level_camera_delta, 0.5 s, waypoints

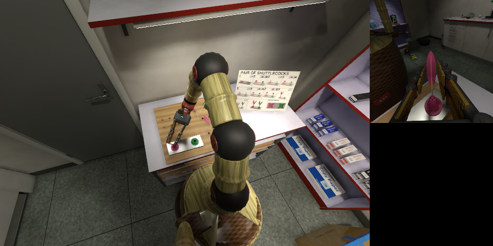R -71 749 333, -39 32 -86, -91 2 42, 29. Camera 902, 0 85 52, 100 0 0

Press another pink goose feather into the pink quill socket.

R504448505501502494500
